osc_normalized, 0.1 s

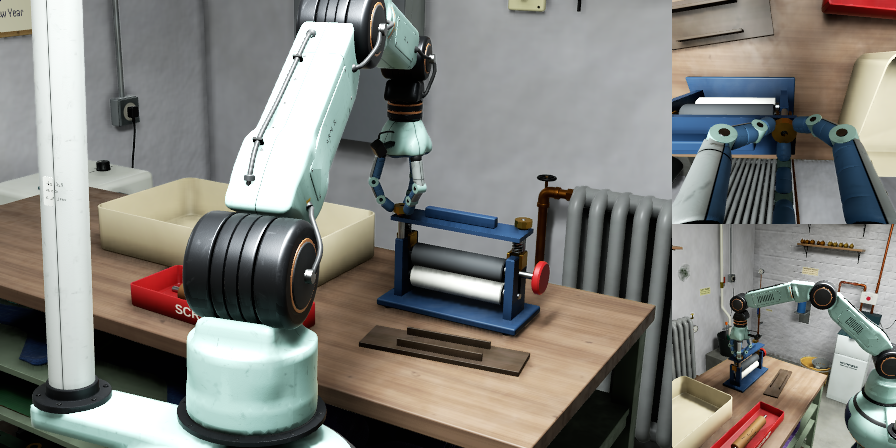R 626 61 184, -1 0 -100, 61 80 0, 23, tips 0 -19 146, 17 10 146, -17 10 146. Base. Camera -835 -469 638, 87 39 -30, 41 -91 0

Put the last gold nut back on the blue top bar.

[-0.006, -0.002, -0.001, -0.001, 0.001, -0.339, 0.89, 0.000, 0.000, 0.000, 0.000, 0.000, 0.000, 0.000, 0.000, 0.000, 0.000, 0.000, 0.000]
